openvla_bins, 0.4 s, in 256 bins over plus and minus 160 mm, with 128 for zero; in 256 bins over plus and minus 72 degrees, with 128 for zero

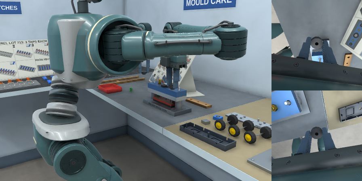R 146 -24 1009, 2 96 27, 50 22 -84, 28. L 42 -102 1310, 1 96 27, 98 -7 20, 28. Base. Camera 1178, -2 -96 -27

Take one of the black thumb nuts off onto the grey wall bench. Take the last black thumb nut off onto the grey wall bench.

123 182 130 128 128 128 1 122 176 152 128 128 128 0 128 128 128
